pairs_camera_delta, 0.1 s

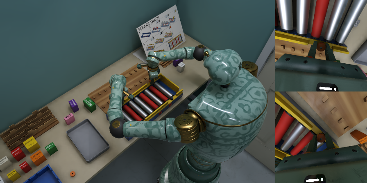R 91 -71 1592, -2 61 79, -19 -78 60, 27. L -110 76 1475, -1 62 78, -71 54 -45, 27. Base. Camera 2134, 1 -62 -79

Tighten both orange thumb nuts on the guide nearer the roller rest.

R: position x=+0 y=+0 z=+0 rotation rx=-0.2 ry=-4.1 rz=-4.9 grip=+15 | L: position x=+0 y=-1 z=+0 rotation rx=+0.0 ry=+16.3 rz=+20.3 grip=-6 | base forward=+0 left=+0 turn_left=+0.0
